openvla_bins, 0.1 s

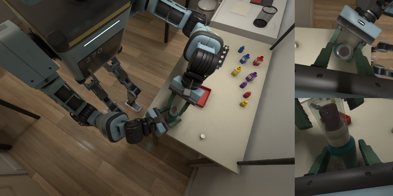R 121 76 629, 84 -26 48, 48 77 -42, 63. L 111 42 551, -28 73 62, -76 -57 32, 48. Base. Camera 1442, -6 -45 -89

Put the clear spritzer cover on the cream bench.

128 128 128 128 128 128 83 128 128 128 128 128 128 112 128 128 128
